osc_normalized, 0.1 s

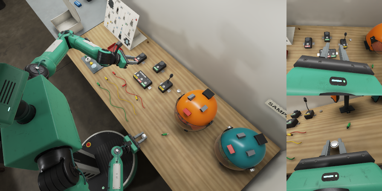R 422 -125 30, 91 20 -36, 21 -98 -1, 26. L 575 248 300, 76 0 -65, 0 -100 0, 33. Base. Camera 412 -460 1205, 10 45 -89, 89 -44 -12

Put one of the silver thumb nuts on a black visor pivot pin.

[0.003, 0.003, 0.127, 0.000, 0.000, 0.000, 1.00, 0.000, 0.000, 0.000, 0.000, 0.000, 0.000, 0.40, 0.000, 0.000, 0.000]
